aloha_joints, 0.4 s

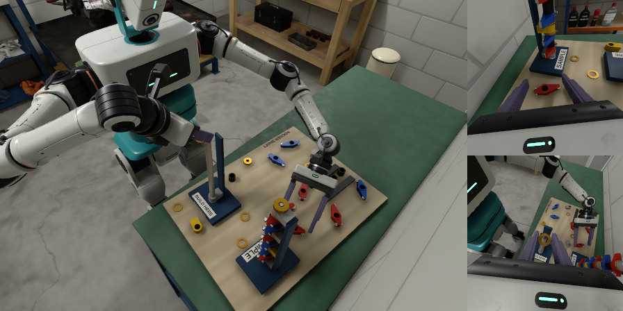R joints 102 42 -72 93 -49 85 -42, 423 -57 360, -14 65 -75, 98 21 0, 34. L joints 72 30 -84 51 -46 50 -76, 665 92 64, 28 -77 -57, -94 -34 0, 88. Torso joints 381. Base. Camera 832 -311 835, -49 43 -76, 66 76 1
[1.253, 0.525, -1.471, 0.892, -0.794, 0.864, -1.323, 0.69, 1.784, 0.732, -1.264, 1.618, -0.860, 1.477, -0.732, 0.26, 0.381, 0.000, 0.000, 0.000]

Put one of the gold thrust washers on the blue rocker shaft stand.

[1.253, 0.526, -1.471, 0.893, -0.794, 0.864, -1.323, 0.69, 1.759, 0.712, -1.274, 1.658, -0.889, 1.421, -0.706, 0.19, 0.381, 0.000, 0.000, 0.000]
